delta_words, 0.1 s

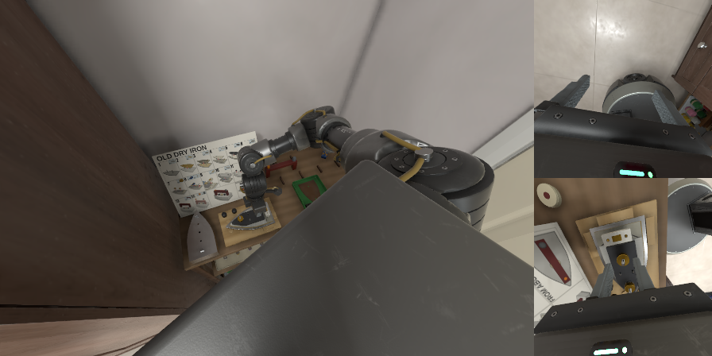R -43 721 344, 0 100 0, 35 0 -94, 35. L -277 1040 -445, 0 100 0, -32 0 95, 110. Base. Head -40 55. Camera 1610, 0 82 57, 100 0 0

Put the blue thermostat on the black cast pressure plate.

R left 1 up 45 near 1 cw 1 open 25 L right 0 B500500500
